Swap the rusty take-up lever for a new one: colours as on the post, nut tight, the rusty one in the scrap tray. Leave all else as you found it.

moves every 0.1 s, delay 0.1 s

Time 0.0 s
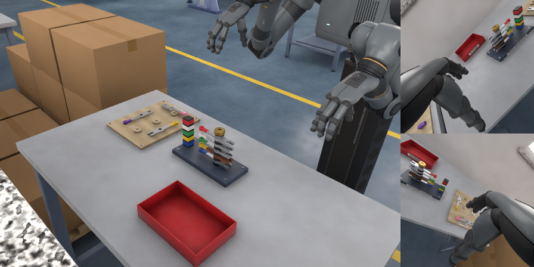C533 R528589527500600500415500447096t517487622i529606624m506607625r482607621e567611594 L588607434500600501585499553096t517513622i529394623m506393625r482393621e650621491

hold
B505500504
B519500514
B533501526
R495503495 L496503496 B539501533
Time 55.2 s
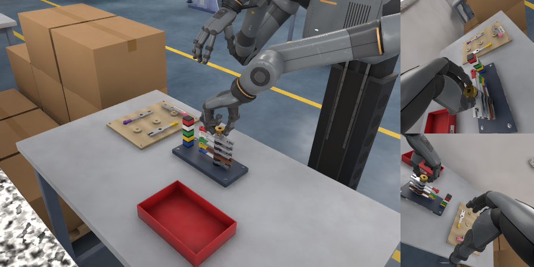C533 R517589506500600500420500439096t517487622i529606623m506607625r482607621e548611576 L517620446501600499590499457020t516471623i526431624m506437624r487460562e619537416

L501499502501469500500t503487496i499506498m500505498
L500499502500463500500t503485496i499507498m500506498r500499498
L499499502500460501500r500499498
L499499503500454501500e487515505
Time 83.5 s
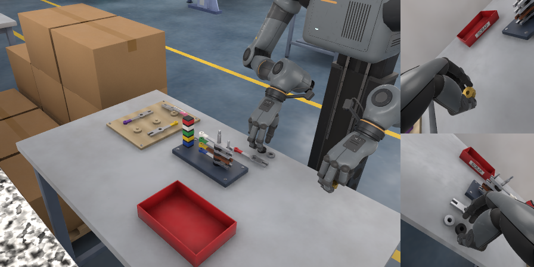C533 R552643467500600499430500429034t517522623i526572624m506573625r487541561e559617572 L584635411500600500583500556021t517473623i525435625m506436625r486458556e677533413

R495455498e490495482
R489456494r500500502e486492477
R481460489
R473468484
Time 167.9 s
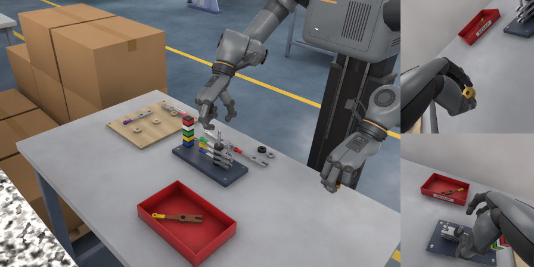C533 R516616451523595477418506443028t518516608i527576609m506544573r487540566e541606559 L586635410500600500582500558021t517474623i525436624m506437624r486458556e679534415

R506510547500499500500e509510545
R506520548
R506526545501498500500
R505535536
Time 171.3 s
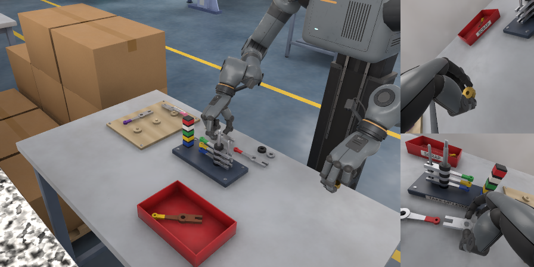C533 R520643478522595476416506446010t517527608i525563609m506544566r487540558e557613589 L586635411500600500582500558021t517474623i525436624m506437624r486458556e679534415

R499448495m500501498r500501499e481494487
R498451484r500501499e478494474
R496459472t501502499r500502499
R495472459
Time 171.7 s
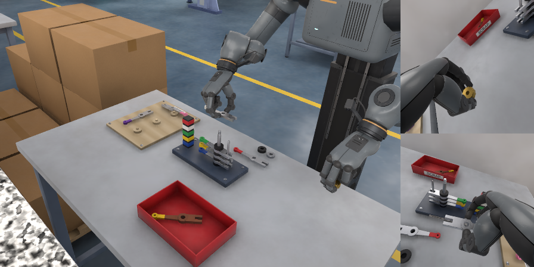C533 R520625476522595476416506446011t517527608i525563609m506545564r487541557e551611583 L586634411500600500582500558021t517474623i525436624m506437624r486458556e679534415

R494486451500499499500
R494495451500498500500t501503498
R495498456t501504498i499493497
R496500467t501505497i499492496
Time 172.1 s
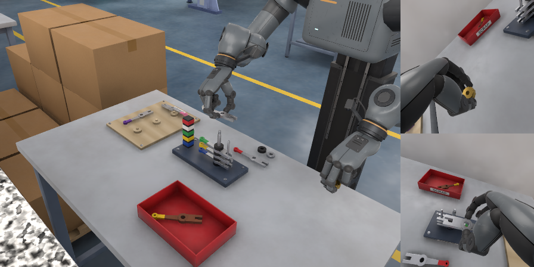C533 R517617456523595477417507445011t517527608i525563609m506545564r486543556e543608563 L586635410500600500582500558021t517474623i525436624m506437624r486458556e679534415

R497500479t501506497i499491495 Lt501484496i500508498m499506498
R499501490t502507497i499490495
Rt502506498i499491496
Rt502503499i500493497
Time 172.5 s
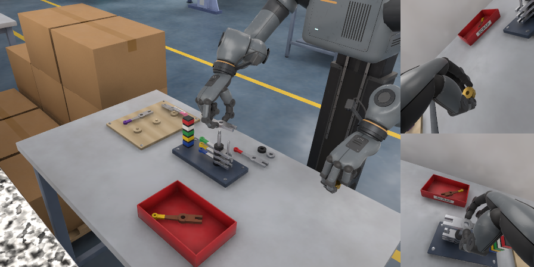C533 R516616446523595477417506444010t517527607i525563609m506545564r486543556e542605554 L586635411500600500582500558021t516474623i525435625m506436625r486458556e679534415

Rt501502499i499494498
hold
R498501501500502500500
R496503501500504500500
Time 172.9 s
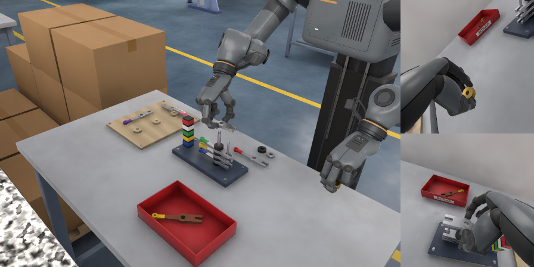C533 R516617446523595477417506444011t517527608i525563609m506545564r486543556e542605554 L586635411500600500582500558021t516473623i525435625m506436625r486458556e679534415

R497504501500504500500
R499505500
R500504500
R500504500
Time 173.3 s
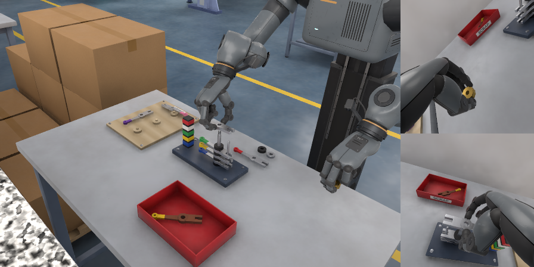C533 R515618446522595476415506448011t517527608i525563610m506545564r486543556e543606554 L586635411500600500582500558021t516473623i525435625m506436625r486458556e679534415

R500504500
R500505501
R500505501
R500505500 Li500508498m499508497
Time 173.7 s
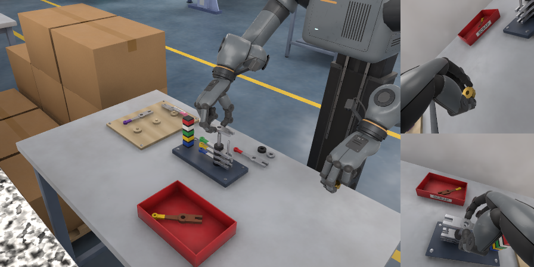C533 R515620446522595476415506448011t517527608i525563610m506545564r486543556e543606554 L586635411500600500582500558021t516473623i525435625m506436625r486458556e679534415

R500504500
R500505500
R500505501
R500505501
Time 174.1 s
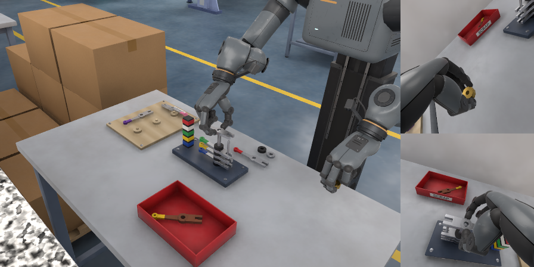C533 R515622446522595476415506448011t517527608i525563610m506545564r486543556e544607555 L586635411500600500582500558021t516473623i525435625m506436625r486458556e679534415

R500504500
R500504500
R500504500
R500504500
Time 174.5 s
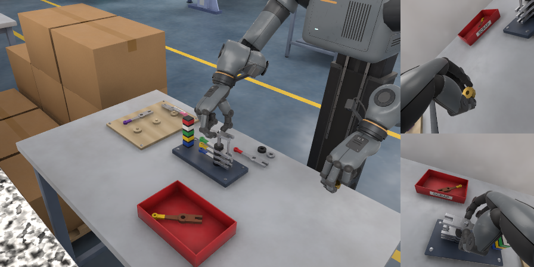C533 R515625446522595476415506448011t517527608i525563610m506545564r486543556e544607555 L586635411500600500582500558021t516473623i525435625m506436625r486458556e679534415

R500504500
R499505501
R499505501
R499505501i499493497
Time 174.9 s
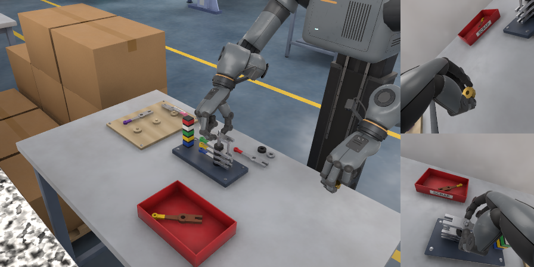C533 R515626446522595475415506448011t518527608i525563610m506545564r486543556e545607556 L586635411500600500582500558021t516473623i525435625m506436625r486458556e679534415

R500504501t501504498i499492496
Rt501505498
Rt501506497i499491495
Rt501505498
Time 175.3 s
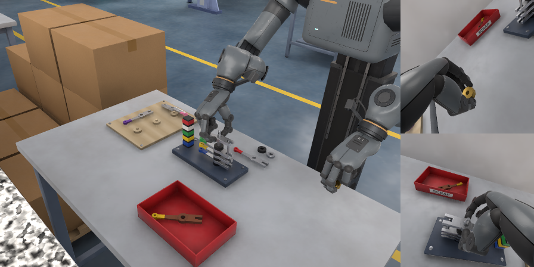C533 R515628446521595476415506448011t518527608i525563609m506545564r486543556e545608556 L586635411500600500582500558021t516473623i525435625m506436625r486458556e679534415

Rt501506497
R499501500t501506498
R499505500t501507497i499490495
R500507501t501508497i499489494
R500508501
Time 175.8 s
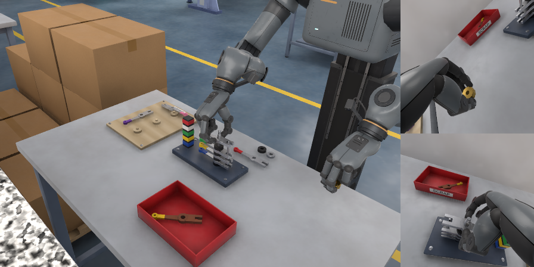C533 R515629446521595476415506448010t518527608i525563609m506545564r486543556e545608556 L586635411500600500582500558021t516473623i525435625m506436625r486458556e679534415

R499507500
hold
hold
hold
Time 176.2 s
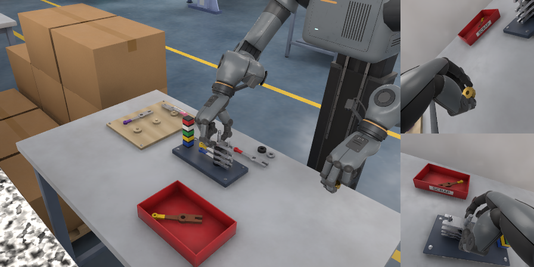C533 R515631446522595476415506448010t517527608i525563609m506545564r486543556e546608556 L586635411500600500582500558021t516473623i525435625m506436625r486458556e679534415

R500501501t501504498i500494497
R500502501500499499500t500500499i500499500
R499502501t500499500i500501500 Lt503484497i500508498
R499500500t500498500i500502500
